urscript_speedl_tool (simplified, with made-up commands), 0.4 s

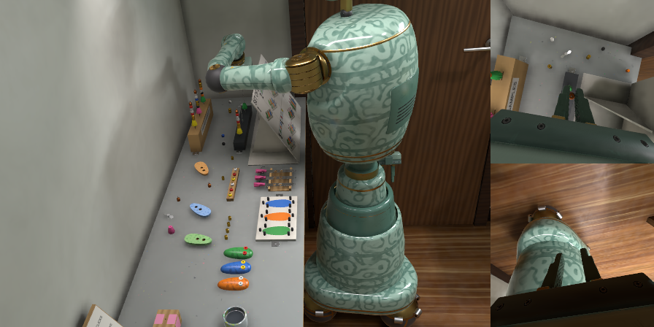R 483 1396 1807, -2 93 -38, 100 -1 -7, 30. L -118 893 1899, 4 93 37, 99 0 -10, 11. Base. Camera 1866, -6 56 82, 99 11 0

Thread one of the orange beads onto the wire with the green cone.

right: speedl(in_tool([0.000, 0.000, 0.000, 0.00, 0.00, 0.00]), a=5)
right: rq_move(185)
left: speedl(in_tool([-0.008, 0.000, 0.025, 0.00, 0.00, 0.00]), a=5)
left: rq_move(255)
set_base([0.000, 0.000, 0.000])
